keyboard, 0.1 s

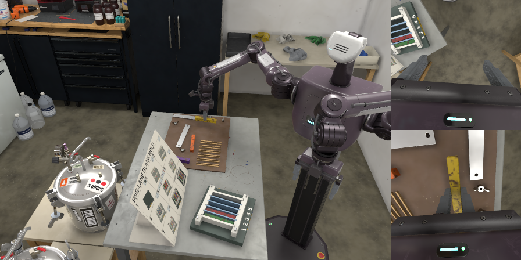R 55 1094 1497, 0 100 0, 25 0 97, 18. L 371 758 667, 0 100 0, 76 0 -65, 110. Base. Camera 1162, 0 62 78, 100 1 0

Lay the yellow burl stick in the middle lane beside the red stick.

R> d1 s13 x18
